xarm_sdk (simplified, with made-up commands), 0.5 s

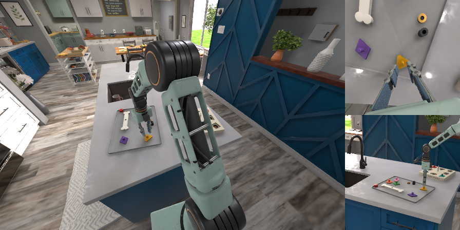R 514 141 71, 0 0 -100, 45 -89 0, 30. Base. Head -16 41. Camera 1 112 629, 73 -20 -65, -27 -96 0
arm.set_servo_cartesian([513.9, 141.1, 70.8, 179.9, 0.2, 26.5])
arm.set_gripper_position(186)
base.move(0.0, 0.0, 0.0)
head.move(-15.7, 40.8)

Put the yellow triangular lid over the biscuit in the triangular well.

arm.set_servo_cartesian([513.4, 142.6, 62.4, 180.0, 0.0, 26.6])
base.move(0.0, -0.1, 0.0)
